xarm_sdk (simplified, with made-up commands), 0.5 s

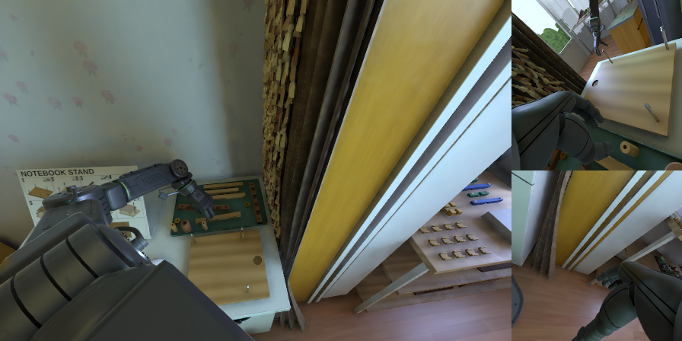R 222 -260 656, -9 -3 -100, 95 29 -10, 81, tips 13 -10 103, 18 89 104, 3 90 105, -11 90 102, -24 88 86. L 352 456 858, 0 -1 -100, -11 99 -1, 28, tips 12 -19 104, 20 -60 105, 6 -59 105, -9 -34 55, -18 -33 50. Base. Head 35 45. Camera 117 49 1518, 58 41 -70, 58 -81 0
right.set_servo_cartesian([222.4, -259.7, 655.5, -174.4, 0.1, 107.2])
right.set_gripper_position(850)
right.move_thumb(12.5, -10.4, 103.3)
right.move_index(17.7, 89.0, 104.3)
right.move_middle(3.3, 89.6, 105.3)
right.move_ring(-10.5, 89.9, 102.2)
right.move_little(-23.6, 87.9, 85.7)
left.set_servo_cartesian([351.7, 456.1, 857.5, -179.4, -0.1, -173.9])
left.set_gripper_position(292)
left.move_thumb(12.4, -19.1, 104.3)
left.move_index(19.9, -59.6, 105.2)
left.move_middle(5.5, -59.3, 105.4)
left.move_ring(-8.5, -34.3, 55.0)
left.move_little(-18.3, -32.8, 50.3)
base.move(0.0, 0.0, 0.0)
head.move(35.5, 44.6)

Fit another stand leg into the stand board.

right.set_servo_cartesian([222.4, -259.7, 655.4, -174.4, 0.1, 107.2])
left.set_servo_cartesian([347.2, 468.1, 832.4, -180.2, -0.2, -176.9])
left.set_gripper_position(295)
left.move_thumb(12.6, -19.4, 104.2)
left.move_middle(5.4, -58.6, 105.2)
left.move_ring(-8.5, -34.3, 54.3)
left.move_little(-18.1, -32.8, 50.5)
head.move(35.3, 44.6)
